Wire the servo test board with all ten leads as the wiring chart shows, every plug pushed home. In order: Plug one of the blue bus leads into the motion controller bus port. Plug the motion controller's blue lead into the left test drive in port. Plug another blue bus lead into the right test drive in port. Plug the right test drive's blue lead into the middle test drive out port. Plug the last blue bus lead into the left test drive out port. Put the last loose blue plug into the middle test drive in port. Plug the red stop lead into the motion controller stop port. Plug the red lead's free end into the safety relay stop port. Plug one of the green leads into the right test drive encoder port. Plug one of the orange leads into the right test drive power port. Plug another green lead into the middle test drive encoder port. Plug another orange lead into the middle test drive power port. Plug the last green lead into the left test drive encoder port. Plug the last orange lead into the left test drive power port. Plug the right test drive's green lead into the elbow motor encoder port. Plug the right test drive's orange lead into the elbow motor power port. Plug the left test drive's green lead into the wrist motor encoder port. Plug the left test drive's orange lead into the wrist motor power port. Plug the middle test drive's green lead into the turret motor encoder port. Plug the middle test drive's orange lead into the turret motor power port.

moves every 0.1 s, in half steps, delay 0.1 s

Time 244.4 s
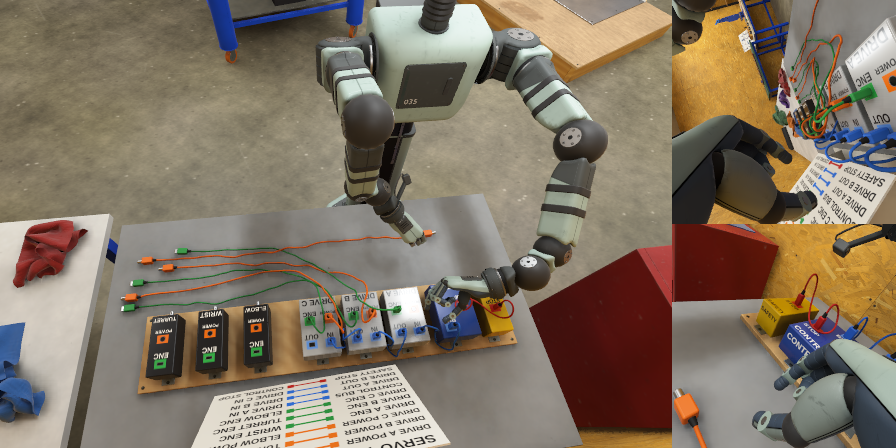C560 R568712369543588520551494414016t513520605i513559606m506537562r492534555e521606368 L564684306449557435582509444020t512483605i512438605m505464562r492466555e631626378

R518552557526544462500
R509558535518534468500
R501560519512526474500
R498538507505514485500
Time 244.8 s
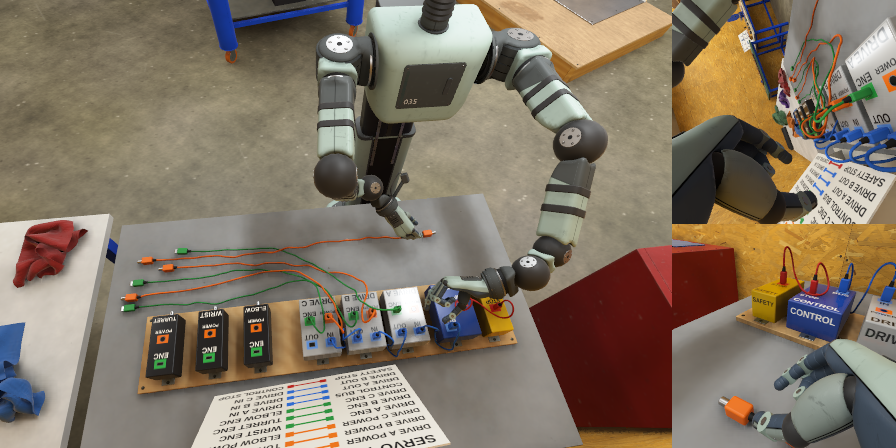C560 R572724378569570517524500403016t513520605i513559606m506537562r492534555e509640364 L564684306450557435582509444020t512483605i512438605m505464562r492466555e631626378

hold
hold
hold
R524506508498502501500
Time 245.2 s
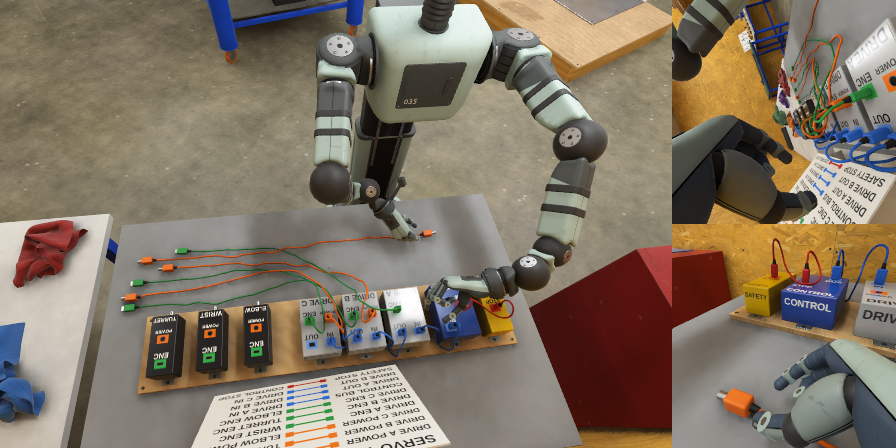C560 R572727378573567515520501402016t513520605i513559606m506537562r492534555e507649366 L564684306449557435582509444020t512483605i512438605m505464562r492466555e631626378

R546516514
R544526513
R529528508
R513518506
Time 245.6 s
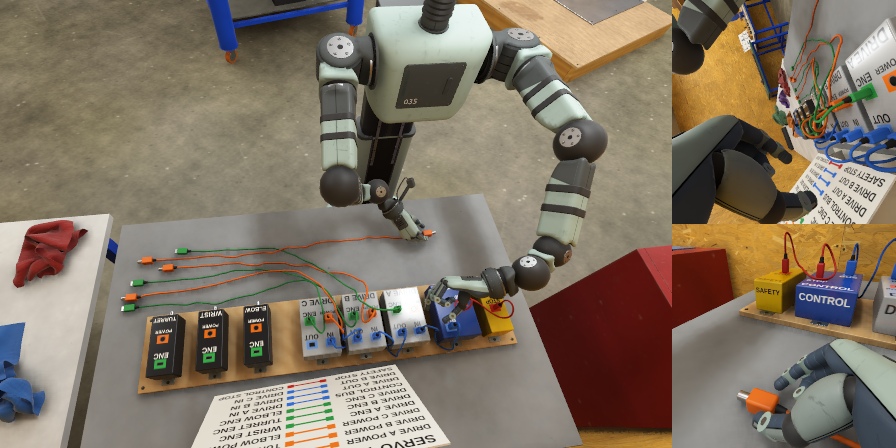C560 R580731380573567514519500402016t513520605i513559606m506537562r492534555e512653367 L564684306449557435582509444020t512483605i512438605m505464562r492466555e631626378

hold
hold
hold
Rt500502500i500497500
